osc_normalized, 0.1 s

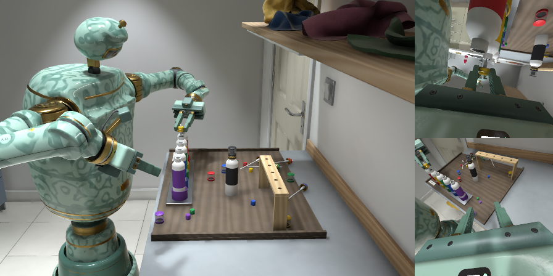R 387 -332 224, 42 70 -57, 86 -51 1, 46. L 324 115 181, -3 -91 -42, 100 -4 0, 24. Base. Camera 715 -1080 570, -23 92 -32, 97 24 0

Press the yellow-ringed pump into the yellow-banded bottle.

[0.000, 0.000, 0.000, 0.000, 0.000, 0.000, 0.17, 0.001, 0.001, -0.003, 0.000, 0.000, 0.000, 1.00, 0.000, 0.000, 0.000]
